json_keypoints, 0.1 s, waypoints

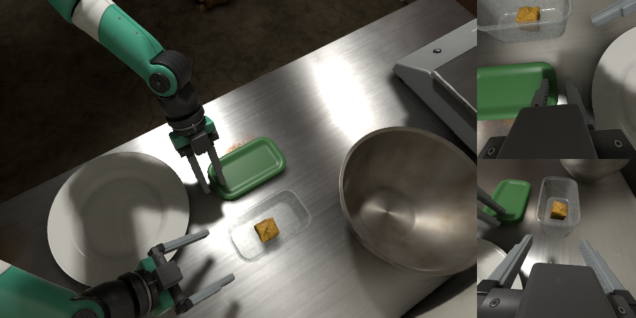R 243 -90 58, 60 55 -57, 67 -74 0, 80. L 205 59 30, 38 -41 -83, -74 -67 0, 26. Base. Camera 282 -172 680, -5 41 -91, 98 19 3
{"right": {"points": [169.9, -156.1, 126.9, 208.8, -52.9, 58.1, 276.3, -126.7, 58.1]}, "left": {"points": [160.0, 108.7, 129.3, 188.4, 43.7, 29.8, 222.2, 74.5, 29.8]}, "base": [0.0, 0.0, 0.000]}

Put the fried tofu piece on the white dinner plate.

{"right": {"points": [169.9, -155.7, 127.4, 209.0, -52.8, 58.3, 276.1, -126.9, 58.1]}, "left": {"points": [165.4, 105.6, 160.6, 181.1, 29.6, 60.8, 239.9, 83.2, 60.9]}, "base": [0.1, 0.1, 0.000]}
